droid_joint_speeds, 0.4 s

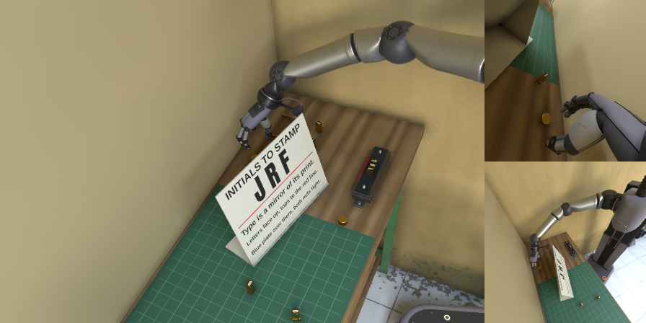R joints 81 44 65 43 -37 -37 -56, 626 -324 61, 0 0 -100, 87 50 0, 44, tips 12 11 105, 20 68 105, 6 68 105, -8 34 55. Torso joints 830. Base. Camera 406 586 1023, 19 -64 -74, -98 -14 -13

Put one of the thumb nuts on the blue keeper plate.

[0.03, -0.07, -0.18, 0.09, -0.06, 0.25, 0.36, 0.45, 0.000, 0.000, 0.000, 0.000, 0.000, 0.000, 0.000, 0.000, 0.000, 0.000, 0.000, 0.000, 0.000, 0.000, 0.000, 0.000]
